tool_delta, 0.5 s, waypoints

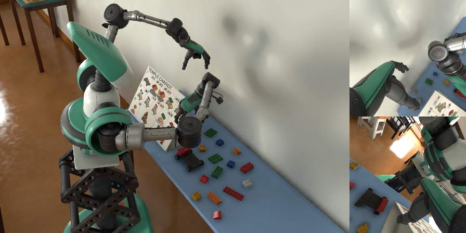R 88 1031 1256, -7 99 15, -85 2 -52, 83, tips 14 -2 124, 23 96 125, 6 96 125, -10 40 66, -21 39 59. L 118 834 1411, -1 100 1, -98 0 -19, 93, tips 15 8 124, 24 -99 125, 6 -102 125, -10 -40 66, -21 -39 60. Base. Camera 1285, 2 63 78, 100 -3 0

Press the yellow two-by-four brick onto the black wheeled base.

R554452532511506574506t500497500i500503500m500503500r500500500l500501499 L428499606500494579484t500495500i500505500m500506500r500500500l501500501 B500500500
